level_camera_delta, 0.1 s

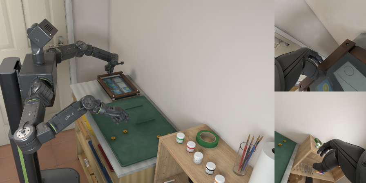R -28 841 1087, 42 91 4, 90 -42 9, 29, tips 13 19 105, 20 60 105, 5 60 105, -8 34 55, -18 32 50. L -164 1105 2068, -3 100 -3, 44 -2 -90, 21, tips 13 -22 105, 20 -56 105, 5 -56 106, -9 -36 47, -17 -33 44. Base. Camera 2000, 3 52 85, 100 -6 0

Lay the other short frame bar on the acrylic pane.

R500500500500500500501t500500500i500500500m500500500r500501499l500500499 L499502501500500500485t501487497i499506499m500506498r500501500l500499500 B500500500
